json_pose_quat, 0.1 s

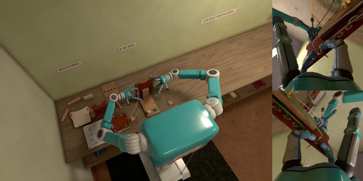R 467 -64 190, 0 99 -14, 1 14 99, 18, tips 0 -16 111, 91 0 113, 0 16 111, -91 0 113. L 467 71 190, -1 -99 -14, 0 14 -99, 17, tips 0 16 111, 93 0 111, 0 -15 111, -90 0 114. Base. Camera -244 330 1379, 51 -17 -84, -40 -92 -5
{"right": {"position": [0.467, -0.064, 0.190], "rotation": [0.005, -0.004, -0.755, -0.656], "gripper": 0.018, "thumb": [0.000, -0.016, 0.111], "index": [0.091, 0.000, 0.113], "middle": [0.000, 0.016, 0.111], "ring": [-0.091, 0.000, 0.113]}, "left": {"position": [0.467, 0.071, 0.190], "rotation": [0.003, -0.001, -0.756, 0.655], "gripper": 0.017, "thumb": [0.000, 0.016, 0.111], "index": [0.093, 0.000, 0.111], "middle": [0.000, -0.015, 0.111], "ring": [-0.090, 0.000, 0.114]}, "base": [0.000, 0.000, 0.000]}

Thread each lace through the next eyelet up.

{"right": {"position": [0.466, -0.069, 0.190], "index": [0.095, 0.000, 0.108], "ring": [-0.095, 0.000, 0.110]}, "left": {"position": [0.466, 0.076, 0.191], "gripper": 0.018, "index": [0.096, 0.000, 0.109], "ring": [-0.097, 0.000, 0.108]}}
